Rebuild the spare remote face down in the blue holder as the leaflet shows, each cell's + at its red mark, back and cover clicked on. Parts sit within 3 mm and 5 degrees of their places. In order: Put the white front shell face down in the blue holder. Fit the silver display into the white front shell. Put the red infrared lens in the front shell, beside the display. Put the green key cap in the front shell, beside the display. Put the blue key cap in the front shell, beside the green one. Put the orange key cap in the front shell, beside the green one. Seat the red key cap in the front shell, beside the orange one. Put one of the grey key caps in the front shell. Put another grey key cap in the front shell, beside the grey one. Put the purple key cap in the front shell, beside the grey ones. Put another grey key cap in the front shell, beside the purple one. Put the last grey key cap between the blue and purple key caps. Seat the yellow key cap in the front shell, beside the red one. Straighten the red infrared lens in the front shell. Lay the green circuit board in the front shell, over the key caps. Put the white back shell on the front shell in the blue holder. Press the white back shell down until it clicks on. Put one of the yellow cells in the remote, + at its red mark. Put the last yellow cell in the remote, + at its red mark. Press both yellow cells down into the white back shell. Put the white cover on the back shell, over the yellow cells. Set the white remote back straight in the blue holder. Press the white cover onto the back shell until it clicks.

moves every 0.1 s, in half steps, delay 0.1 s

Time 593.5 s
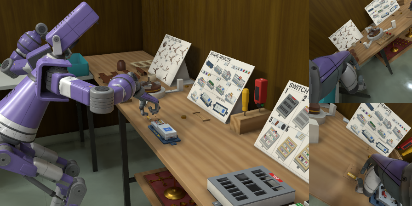C519 R491664672500600500593500536007t517531607i518563608m506543574r490540566e446614591 L360621804500600500404500473008t518470606i518436608m506457574r490459566e290624775

R499500501
R500510506500498500500
R499520511500496500500
R501528513500496500500
R499532511500496500500
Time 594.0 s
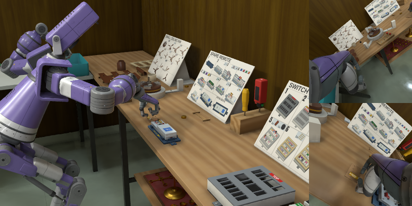C519 R491667674500600500593500538007t517531607i518563608m506543574r490540566e447615592 L360621804500600500404500473008t518470606i518436608m506457574r490459566e290624775

R500528506
R500518500
hold
hold
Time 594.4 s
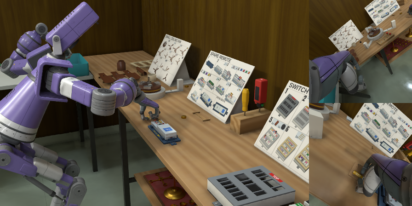C519 R491671675500600500592500539007t517531607i518563608m506543574r490540566e447617592 L360621804500600500404500473008t518470606i518436608m506457574r490459566e290624775

Rt500502500i500497500
Rt500505500i500495500
hold
Ri500495501
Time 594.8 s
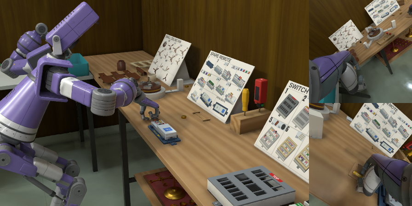C519 R491671675500600500592500539002t517534607i518560608m506543574r490540566e447617592 L360621804500600500404500473008t518470606i518436608m506457574r490459566e290624775

R500502500t500497499i500495500
hold
R500504500500500500500t500499499i500499499
Rt500503499i500498499m500500499r500500499
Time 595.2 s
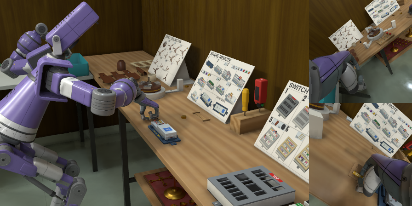C519 R491671675500600500592500539002t517532606i519556607m506543574r490540566e447617592 L360621804500600500404500473008t518470606i518436608m506457574r490459566e290624775

Rt501506498i501497498m500500497r500500497
Ri501496498
Rt501505498i501495498m500500497r500500497
Rm500500497r500500497
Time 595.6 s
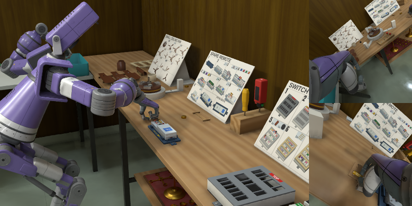C519 R491672675500600500592500539000t518535605i519555607m506543571r490540563e447617592 L360621804500600500404500473008t518470606i518436608m506457574r490459566e290624775

Rm500500497
Rm500500497r500501497
Rm500500497r500501497
hold
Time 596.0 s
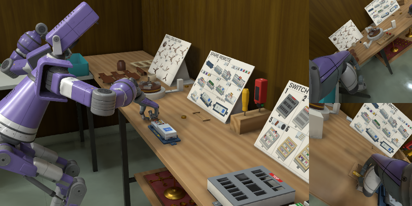C519 R491671675500600500592500539000t518535606i519555607m506543567r490541559e447617592 L360621804500600500404500473008t518470606i518436608m506457574r490459566e290624775

Rm500500497r500501497
hold
hold
R500498500m500501498r500501499
R500494500
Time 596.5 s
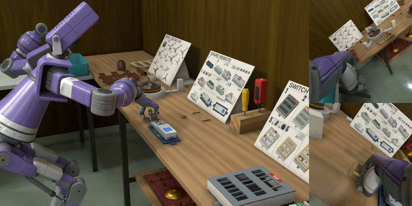C519 R491671675500600500592500539000t518535606i519555607m506543564r490542556e447617592 L360621804500600500404500473008t518470606i518436608m506457574r490459566e290624775

R500484500
R500468500
R500444500
R501424501
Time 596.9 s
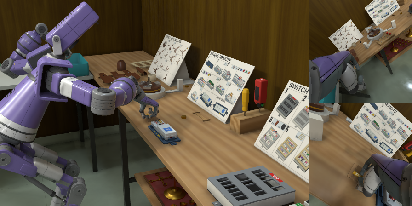C519 R491667675500600500592500539000t518535606i519555607m506544563r490543555e447615592 L360621804500600500404500473008t518470606i518436608m506457574r490459566e290624775

R501412501
R500410500e503466500
R500428500
R500448500
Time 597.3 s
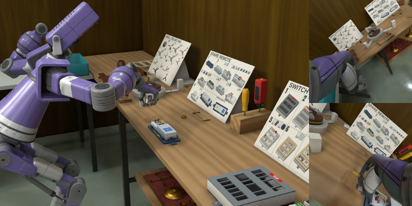C519 R491649675501600500592499539000t518535606i519555607m506544563r490543555e448609592 L360621804500600500404500473008t518470606i518436608m506457574r490459566e290624775

R500476500
hold
hold
hold
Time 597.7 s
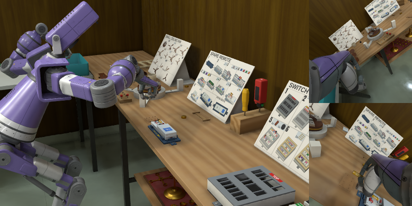C519 R491645675500600500592500539000t518535606i519555607m506544563r490543555e448608593 L360621804500600500404500473008t518470606i518436608m506457574r490459566e290624775

B504501498
B513502491
B527503481
B541503471
B552504463
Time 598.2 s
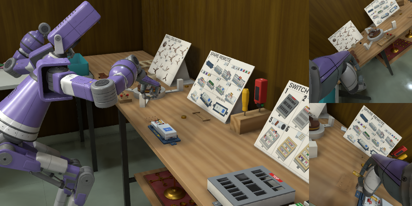C519 R496644673501600500594499535000t518535606i519555607m506544563r490543555e452608593 L370621806501600500403501476008t518470606i518436608m506457574r490459566e303624782

R504502502 B560504457
B564505454
B564505455
B558504458
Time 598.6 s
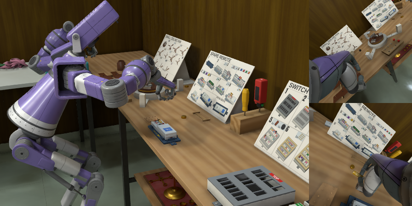C519 R518645666500600500597500524000t518535606i519555607m506544563r490543555e464608591 L409621814500600500401500488008t518470606i518436608m506457574r490459566e340624798

B550503464
B540503470
B528503479
B514502490
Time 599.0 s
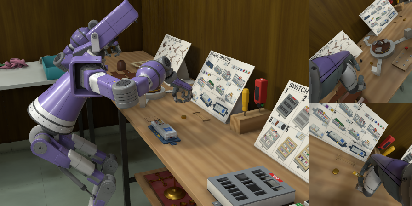C519 R533645657500600500599500514000t518535606i519555607m506544563r490543555e471608589 L440621815500600500400500498008t518470606i518436608m506457574r490459566e366624806

hold
hold
hold
hold
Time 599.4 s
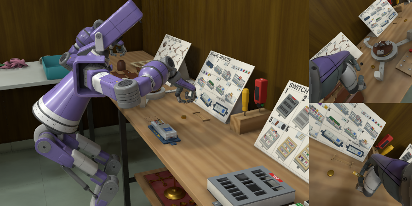C519 R534644657500600500599500513000t518535606i519555607m506544563r490543555e471608589 L442621815500600500400500499008t518470606i518436608m506457574r490459566e367624806

hold
hold
R496500493500496500500
R494502481500492500500
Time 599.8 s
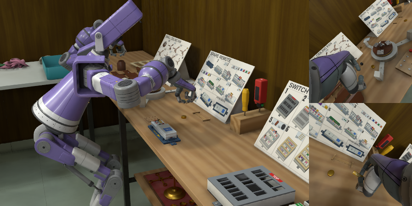C519 R534645657500600500599500513000t518535606i519555607m506544563r490543555e471608589 L442621815500600500400500499008t518470606i518436608m506457574r490459566e367624806

R489502467499486501500
R483502454499478501500
R478504439499472501500
R475506426499466501500
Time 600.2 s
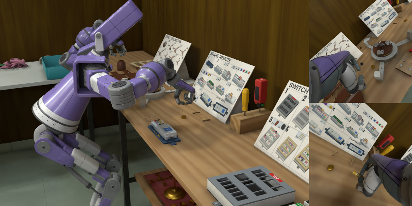C519 R532645649500600499597501525000t518535606i519555607m506544563r490543555e460608583 L443621815500600499400500499008t518470606i518436608m506457574r490459566e367624806

R472506420497464500500
R474504425497462500500
R474504435496462501500
R479504449496462501500
